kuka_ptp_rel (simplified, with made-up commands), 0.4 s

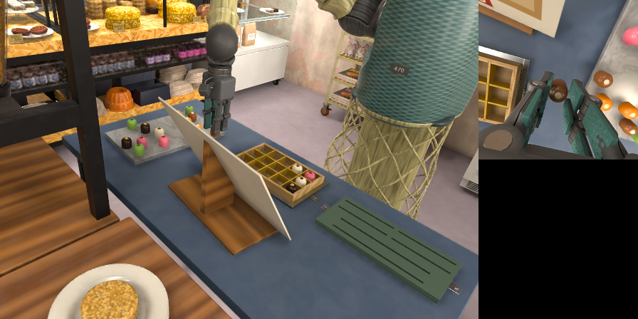R joints 129 43 32 104 -67 -57 48, 735 -320 100, 0 0 -100, -13 -99 0, 25. Torso joints 659. Camera 1456 272 586, -69 -48 -54, -61 78 10

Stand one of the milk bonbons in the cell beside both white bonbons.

PTP_REL {A1 -1.37, A2 -6.72, A3 2.96, A4 3.08, A5 0.45, A6 2.53, A7 8.79}
GRIP(21.6)
SET_torso({t1 1.0})
